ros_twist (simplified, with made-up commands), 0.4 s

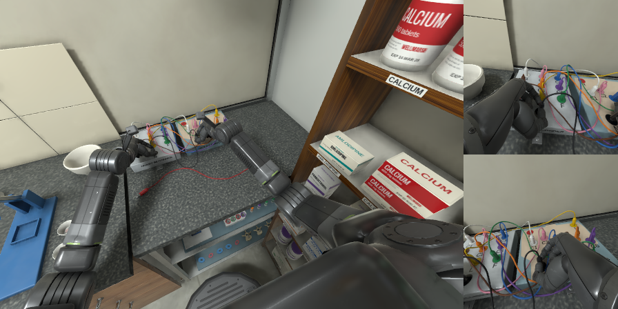R 641 -97 60, 28 62 -73, 93 -37 3, 2, tips 19 34 107, 18 57 108, 6 45 62, -10 43 56, -22 42 51. L 633 79 64, 27 -61 -74, -92 -39 -2, 2, tips 17 -34 106, 18 -57 108, 6 -45 63, -10 -43 56, -22 -42 51. Base. Camera 65 -30 572, 62 -25 -74, -37 -93 0

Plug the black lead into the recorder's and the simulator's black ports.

right_twist: {linear: {x: 0.000, y: 0.000, z: -0.004}, angular: {x: 0.00, y: 0.00, z: 0.00}}
right_gripper: {position: 0.000}
right_thumb: {thumb_x: 0.001, thumb_y: 0.008, thumb_z: -0.008}
right_index: {index_x: 0.003, index_y: -0.006, index_z: -0.006}
right_middle: {middle_x: 0.000, middle_y: 0.000, middle_z: 0.000}
right_ring: {ring_x: 0.000, ring_y: 0.000, ring_z: 0.000}
right_little: {little_x: 0.000, little_y: 0.000, little_z: 0.000}
left_twist: {linear: {x: 0.000, y: 0.002, z: -0.002}, angular: {x: 0.00, y: 0.00, z: 0.00}}
left_gripper: {position: 0.000}
left_thumb: {thumb_x: 0.000, thumb_y: -0.008, thumb_z: -0.007}
left_index: {index_x: 0.001, index_y: 0.008, index_z: -0.009}
left_middle: {middle_x: 0.000, middle_y: 0.000, middle_z: 0.000}
left_ring: {ring_x: 0.000, ring_y: 0.000, ring_z: 0.000}
left_little: {little_x: 0.000, little_y: 0.000, little_z: 0.000}
cmd_vel: {linear: {x: 0.000, y: 0.000}, angular: {z: 0.000}}
